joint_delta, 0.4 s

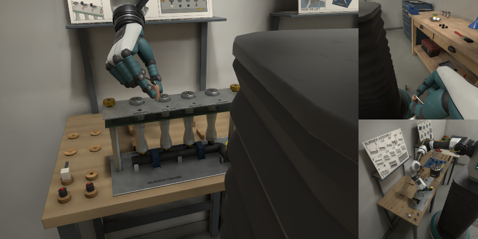R joints -18 78 117 120 -70 -39, 248 -295 230, -49 25 -84, 46 89 0, 2, tips 15 34 124, 16 57 126, 7 45 63, -10 43 56, -22 42 50. Torso joints 462. Base. Camera 204 174 393, -1 -90 -44, -100 2 -2

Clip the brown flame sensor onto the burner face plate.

R499500500500501500498t502513496i502487495m500500500r500500500l500500500 B500500376
